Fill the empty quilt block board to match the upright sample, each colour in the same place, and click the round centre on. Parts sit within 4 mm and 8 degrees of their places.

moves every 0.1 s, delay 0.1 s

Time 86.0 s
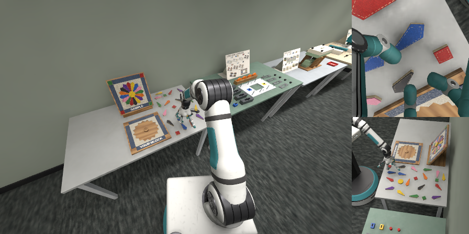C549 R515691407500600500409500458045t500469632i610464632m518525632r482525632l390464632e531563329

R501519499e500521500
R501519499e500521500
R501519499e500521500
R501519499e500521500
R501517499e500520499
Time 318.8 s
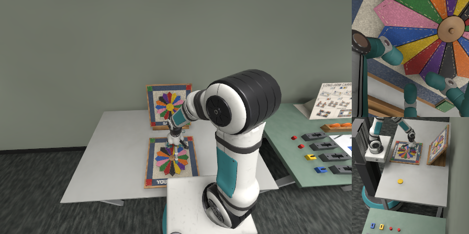C549 R498682344500600500403500523040t500472633i613464629m516523633r483523633l387464629e528538291

Rt500453515i479507515m526536515r474536515l522507515
Rt500449508i476508515m531543508r469543508l524507515
Rt500461500m522530501r478530501
Rt500479497m513518497r487518497l509503504
Rt500492498
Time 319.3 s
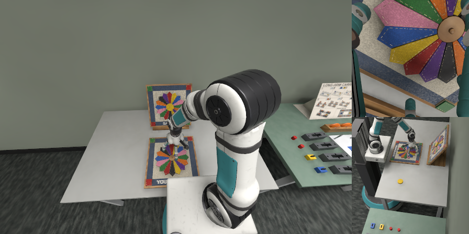C549 R498682344500600500403500523153t500415648i588472646m549568648r450568648l412471646e528538291

hold
Ri499500500
R502499499t500505500i498500500m499499500r501499500l502500500
R506499500500501500500t500510500i495501500m497496500r503496500l505502500
R513499500t500512500i492502500m495493500r505493500l508503500
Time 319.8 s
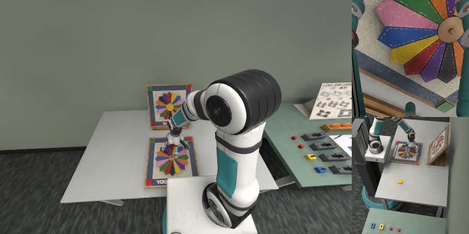C549 R498682344500600500403500523158t500413647i585472647m552571647r448572647l415473647e528538291

R524499501500503500500t500510500i490503500m494492500r506492500l510503500
R535499501500504500500t500507500i490503500m494491500r506492500l510503500
R544499501500505500500t500505500i490503500m494491500r506492500l510503500
R550499500500506500500t500504500i490503500m494491500r506492500l511503500
R552499500500508499500t500504500i490503500m494491500r506492500l511504500
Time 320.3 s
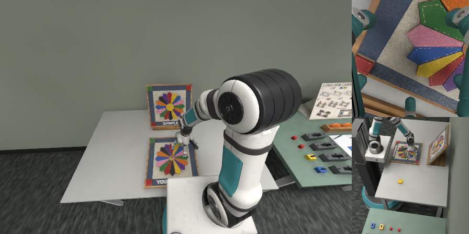C549 R514682345499600500405499530130t500427647i570477647m543559647r457560647l430477647e534536290

R552499499500508499500t500505500i490504500m494491500r506492500l511504500
R552499498500508499500t500506500i490504500m493491500r506492500l511504500
R552499497500508499500t500508500i490504500m493491500r506492500l511503500
R552499496500508499500t500508500i490503500m493491500r506491500l511503500
R552500495500508499500t500509500i489503500m493491500r506491500l511503500
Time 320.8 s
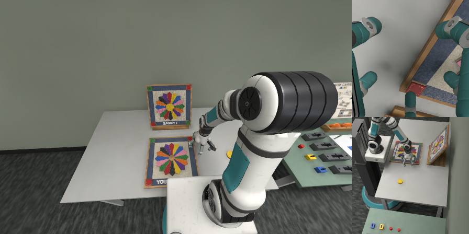C549 R542682344499600499410500543104t500436647i556482647m533546647r465548647l446483647e543535287

R552500494500508499500t500508500i489503500m493491500r507491500l511504500
R552499493500509499500t500508500i489504500m493491500r507491500l511504500
R552499492500509499500t500509500i495502500m497495500r506491500l505502500
R552500491500508499500t500510500i494502500m497496500r503495500l505501500
R551501490500508499500t500511500r502496500
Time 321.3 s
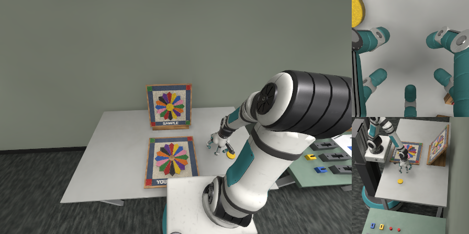C549 R569682341499600500418499557076t500449647i542486647m525535647r474535647l459487647e551535287

R550502489500508499500t500502499i495501499m497496499r503496499l504501499
R546507490500507498500t500502499i494502498m497496498r504495498l505502499
R539512491500506498500t500503500i499500500m500500499r501500500l500501500
R528512494500504499500t500503500i498501500m499499500r501499500l501501500
R518509496t500503500i498501500m499499500r501499500l502501500
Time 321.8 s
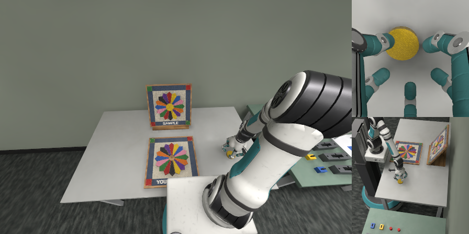C549 R593686336499600500426499567064t500457647i537488647m523531646r477531647l463488646e562538290

R508505498500501499500i501500500m501501501r499501500l498499500
Rt500502500
Rr498502500
hold
hold
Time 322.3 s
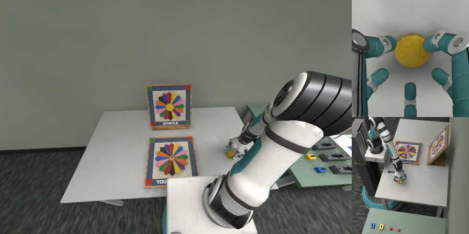C549 R595688336500600500427500568064t500459647i538488647m523532647r476532646l461488646e564539291

hold
hold
hold
R499500499
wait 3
R500507499
R499515498
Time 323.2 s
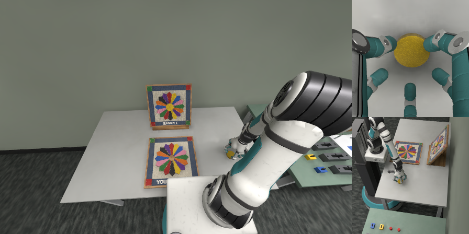C549 R595688336500600500427500568064t500459647i538488647m523532647r476532646l461488646e564539291

R499518498
R499517498t500502500i499501500m499498500r501499500l501500500
R499512499t500505500i495502500m497496500r503496500l504501500
R500507499500500500500
R500503499t500505500i495501500m497496500r503496500l504501500
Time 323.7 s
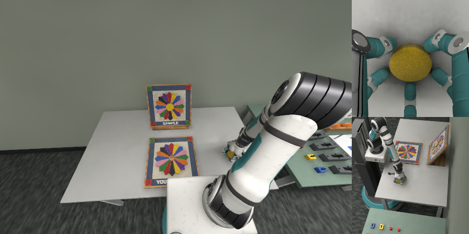C549 R594696335500600500427500568061t500461647i537488647m523531647r477532646l462488646e568542297

Rt500505500i495501500m497496500r503496500l504501500
Rt500499500i498500500m497496500r500501500l504501500
Rt500502499i498501499m498498499r501498499l501501499
Rt500505498i493502497m496494497r504494497l506502498
Rt500509497i489504496m493491496r507490496l510503496
R500499500t500510497i488504496m492489496r508489496l512504496
R500495500m493490496
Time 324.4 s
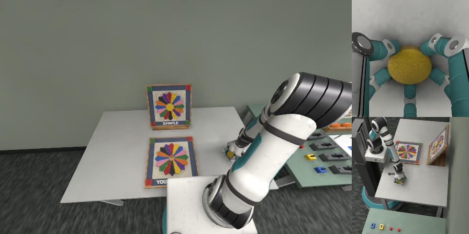C549 R594697335500600500427500568053t500465646i532490646m520527646r479528646l466489646e569543298

R499490500i489504496
R494481501m493490495
R486474503
R472470507
R460472511
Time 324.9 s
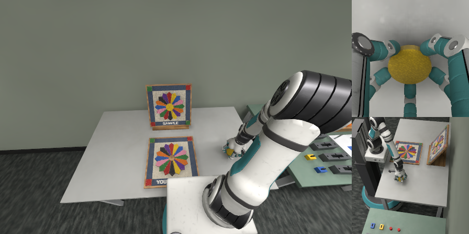C549 R590688336500600500427500568052t500466646i532490646m520527646r479528646l466489646e563539293

R449482513500501501500
R442494513
R439499512
R438500510500501501500
R437500506
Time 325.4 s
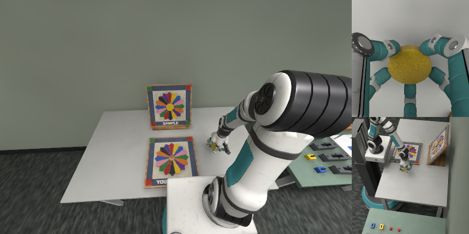C549 R561682343501600500427501569052t500466646i532490646m520527646r479528646l466489646e550535287

R437500503500500501500
R438500498
R438500494
R438500489
R439500485
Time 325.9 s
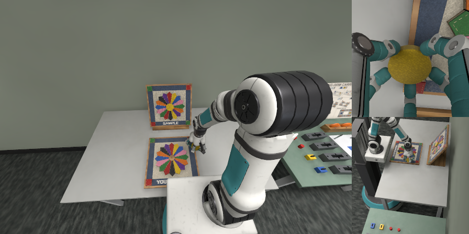C549 R528682342501600500428501569052t500466646i532490646m520527646r479528646l466489646e540535287

R441501480
R443501477500499502500
R449503475
R457506476
R471506482
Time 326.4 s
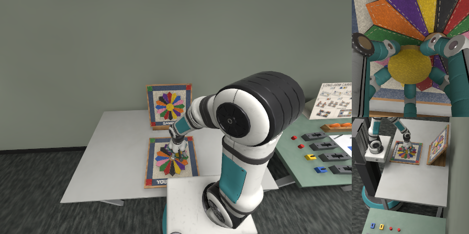C549 R499683331501600500427500569052t500466646i532490646m520527646r479528646l466489646e531535284

R482505489
R492503494
hold
hold
R501499500500499500500
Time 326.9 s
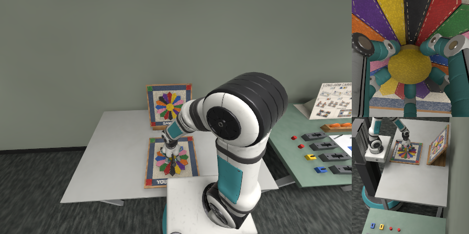C549 R492685327500600500427500569052t500466646i532490646m520527646r479528646l466489646e527536285

hold
hold
Rl511502496
hold
R502499499
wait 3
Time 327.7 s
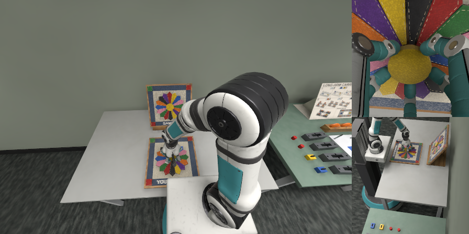C549 R492685327500600500427500568052t500466646i532490646m520527646r479528646l467489646e527536284

R501504501499500501500
R501507501
R501508501
R500506500
R500505499
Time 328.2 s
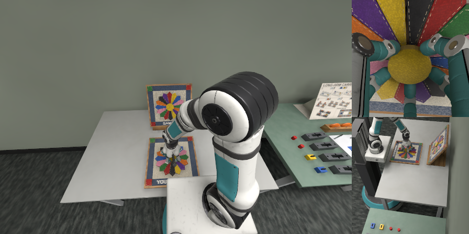C549 R492688327499600499427500568052t500466646i532490646m520527646r479528646l467489646e525537287

R501504499
R501504499
R501503499
R501503500
R501502500
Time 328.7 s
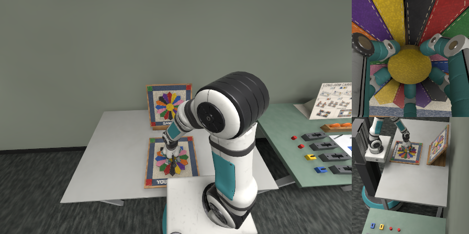C549 R492690327499600499427500568052t500466646i532490646m520527646r479528646l467489646e523538289

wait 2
Rt500507498i491503497m495493498r506493497l508503498
Rt500505498i493502498m496495498r504495498l505502499
R501499499t500504498i495502498m497496498r504496498l504502499
Rt500504499i496502499m497497499r503497499l503501499
R501498500t500503499i497502499m498497499r503497499
R501497500i497501499m498497499r502497499l503501499
R501497500m498497499l502501499
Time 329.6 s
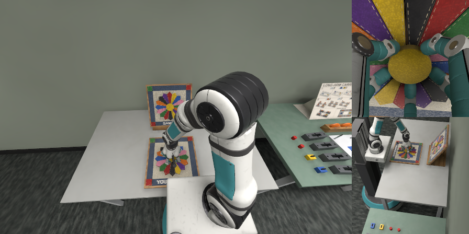C549 R492690327499600499427500568054t500465647i533490647m520528647r479529647l466489646e523538289

R501496500t500502499i497501499m498498499r502497499
Rr502498499
Ri497501499m499498499l502500500
Rl501500500
hold
Rt500502500i498500500r501499500
Rt500501500i499500500m500499500
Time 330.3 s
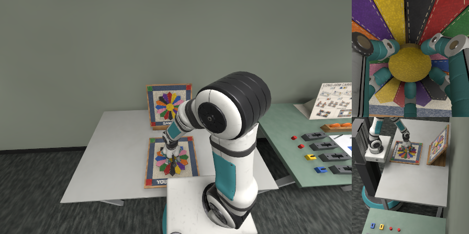C549 R492689327499600499427500568054t500464646i533489647m521528647r479529646l466488646e524538289

R501498499t500499500i501500500m500501500r500501500l499500500
Rr500501500
Rt500499500i501500500m501501500r499501500
Rt500498500i502499500m501502500r499501500l498499500
Rt500497500i503499500m502503500r498503500l497499500
Rt500493500i507497500m505506500r496505500l493498500
Rt500493500i508497500m505507500r495506500l493498500
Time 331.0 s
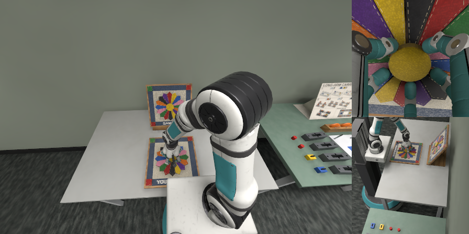C549 R492689327499600499427500568060t500461647i536489647m522531647r478531647l463488647e524538288

Rr496505500
Rt500497500m502503500
hold
hold
R501497500
R502493500
